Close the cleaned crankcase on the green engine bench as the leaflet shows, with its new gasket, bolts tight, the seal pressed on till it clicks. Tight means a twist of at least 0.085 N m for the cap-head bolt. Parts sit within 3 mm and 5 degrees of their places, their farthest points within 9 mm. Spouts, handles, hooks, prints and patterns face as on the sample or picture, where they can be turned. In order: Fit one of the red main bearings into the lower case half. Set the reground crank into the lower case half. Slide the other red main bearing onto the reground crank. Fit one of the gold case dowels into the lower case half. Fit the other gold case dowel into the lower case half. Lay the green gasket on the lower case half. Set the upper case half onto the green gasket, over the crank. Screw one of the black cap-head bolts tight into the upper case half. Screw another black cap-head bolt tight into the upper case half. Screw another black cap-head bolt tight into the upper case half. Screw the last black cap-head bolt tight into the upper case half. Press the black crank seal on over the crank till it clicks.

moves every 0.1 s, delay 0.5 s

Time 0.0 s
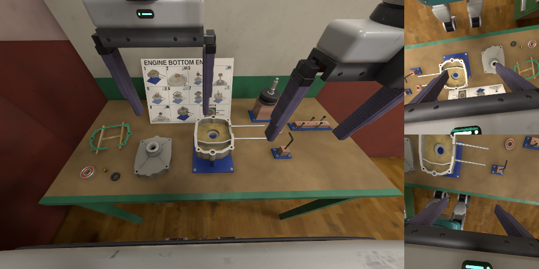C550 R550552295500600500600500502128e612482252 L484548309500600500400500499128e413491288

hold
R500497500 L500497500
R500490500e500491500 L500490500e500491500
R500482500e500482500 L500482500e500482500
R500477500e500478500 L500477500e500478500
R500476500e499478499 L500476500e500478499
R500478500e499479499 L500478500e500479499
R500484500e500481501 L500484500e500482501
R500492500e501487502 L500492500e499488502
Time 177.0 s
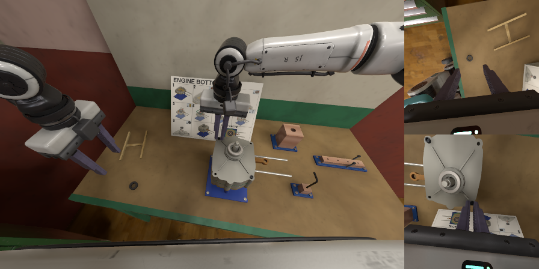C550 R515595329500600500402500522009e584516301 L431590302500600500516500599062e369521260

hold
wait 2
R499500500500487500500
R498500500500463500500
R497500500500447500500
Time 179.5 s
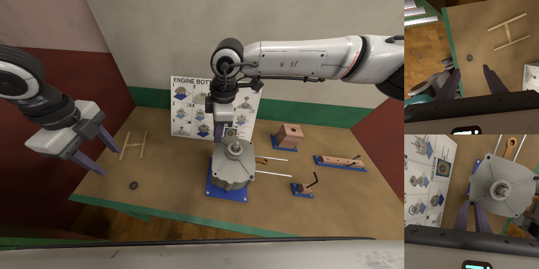C550 R513595328500600500499500400017e584521303 L431590302500600500516500599062e369521259

hold
R500500501500522500500
R501500503500544500500
R501500503500551500500
R502500503501551499500e499492499
R502500503501552499500
R502500502500552500500
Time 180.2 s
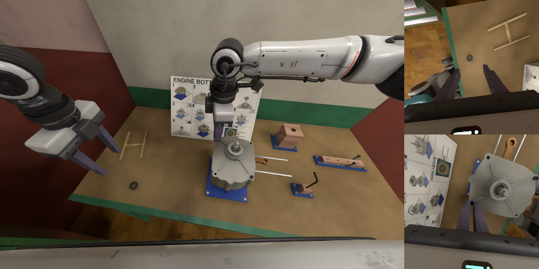C550 R513595328500600500495500400009e584521303 L431590302500600500516500599062e369521260

R503500501500552500500
R503500501500548500500
R502500501501530499500
hold
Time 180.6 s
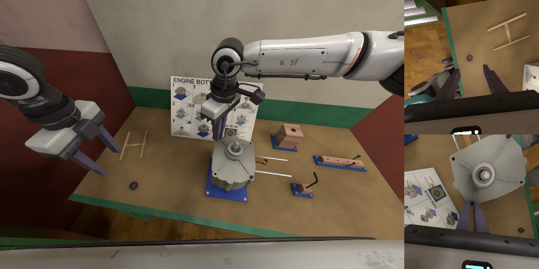C550 R514596329500600500427500432009e583520302 L431591302500600500516500599062e369522260

R500500500500502500500
hold
R500500500500501500510
R500500500500500500508
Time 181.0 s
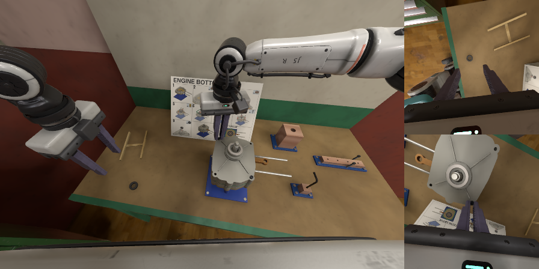C550 R515596329499600500400499492009e584518302 L431591302500600500516500599062e369521260

hold
hold
hold
hold
hold
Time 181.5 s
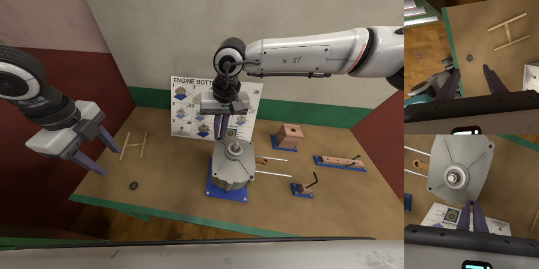C550 R515596329500600500400500501009e584518302 L431591302500600500516500599062e369521260

hold
R500492500
R502483500
R510479499500499500500
R521481498500497500500
R537487498500495500500e531492484
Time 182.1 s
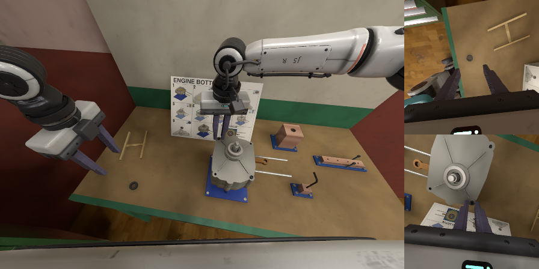C550 R515596329500600500400500501017e584518302 L431591302500600500516500599062e369521260

R550493496499494500512
R556497495499493500500
R558501496500492500500
R558504496500492500500
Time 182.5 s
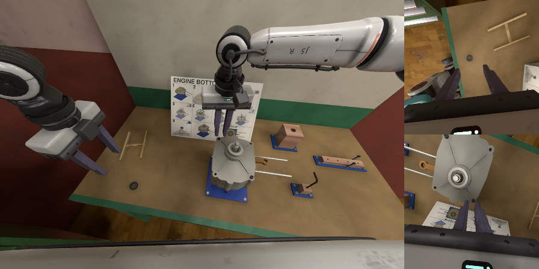C550 R516591329500600500400500500017e586515300 L431591302500600500516500599062e369521260

R558506496499493499500
R557507496499493499500
R557508496500492499500e529511466
R557510495500492500500e526510464
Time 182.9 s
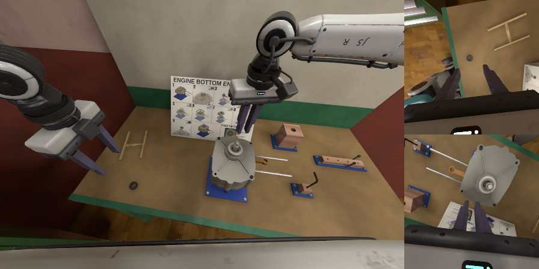C550 R537585327500600500400500491017e603514291 L431590302500600500516500599062e369521259

R557510496500492500500
R557510497500493499500
R557511496500493499500
R557513496500492499500
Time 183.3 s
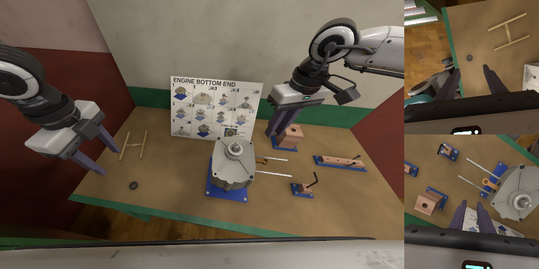C550 R563588325500600500402500479029e620520276 L431590302500600500516500599062e369521259

R556514496500492499500
R556514496500492499500
R556514496500493500500
R556516497500493500500
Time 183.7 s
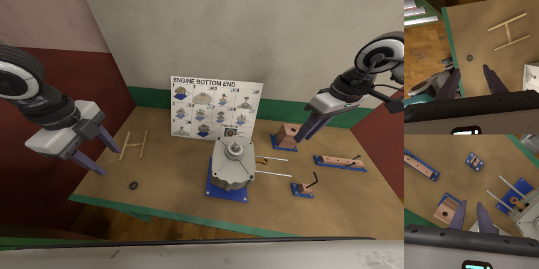C550 R589592323499600500405499468029e630525260 L431590302500600500516500599062e369521259

R555518497500492499500
R554520497500492499500
R552521497501493499500
R547523497501494499500
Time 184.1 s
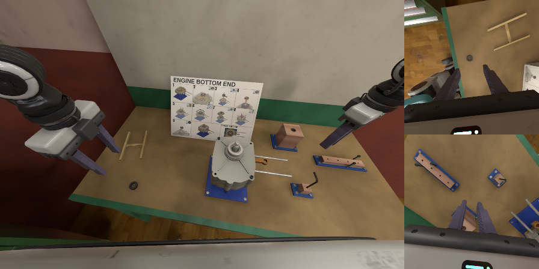C550 R614598321500600500410500457029e635530249 L431590302500600500516500599062e369521259

R540524497500495499500e498499508 Le500500500
R526522499500496499500
R513516501
R504509500
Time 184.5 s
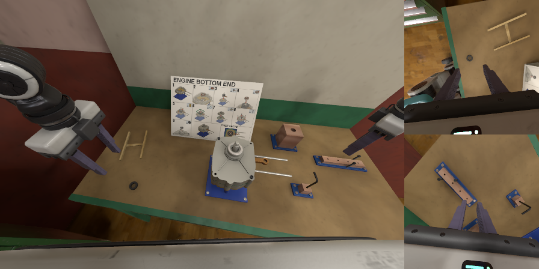C550 R639606319499600499415499447029e636533245 L431590302500600500516500599062e369521259

hold
hold
R500500500
R499501500
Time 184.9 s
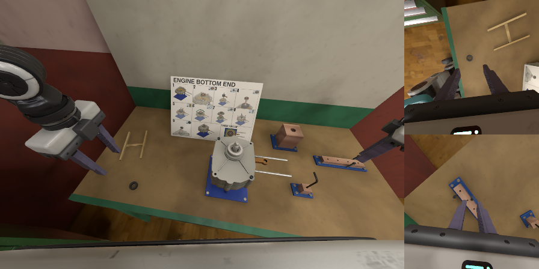C550 R657617317500600500420499441029e635533248 L431591302500600500516500599062e369522259

R497505499
R496509498
R497511498
R498511499
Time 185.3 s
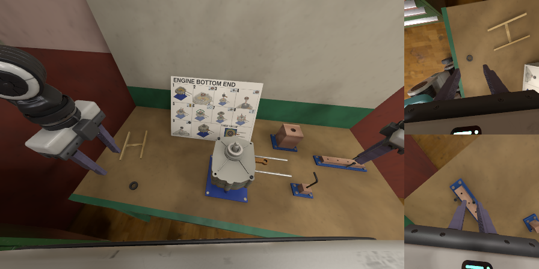C550 R658619317500600500420500440029e635534248 L431591302500600500516500599062e369522260

R498509499
R499505500
hold
hold
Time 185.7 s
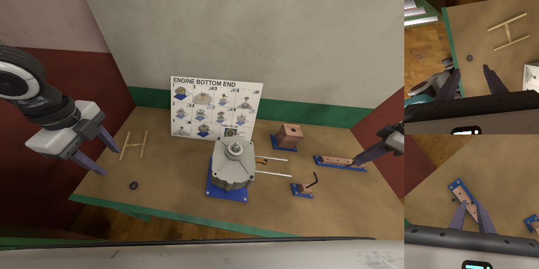C550 R657622317500600500420500440029e635534248 L431591302500600500516500599062e369522260

R501500500500500500472
hold
R500501500
hold
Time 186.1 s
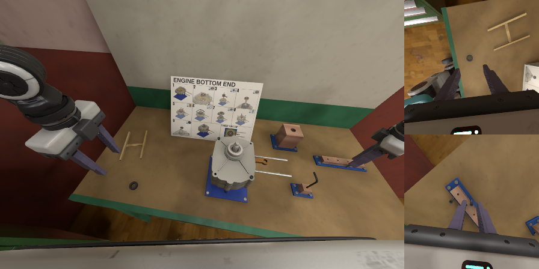C550 R656625317500600500420500440029e635535248 L431591302500600500516500599062e369522260

hold
hold
hold
hold
R500492500
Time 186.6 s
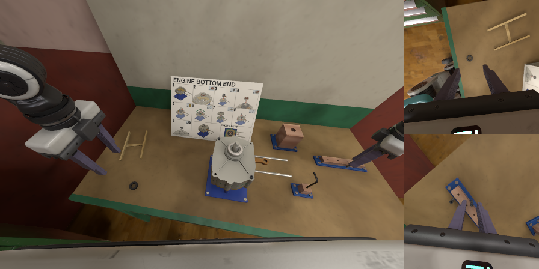C550 R656625317500600500420500440022e635535249 L431591302500600500516500599062e369522260

R499483500500499500500
R495475499500496500500
R487471498500491500500
R473469496500480501500
R458469493499470501500
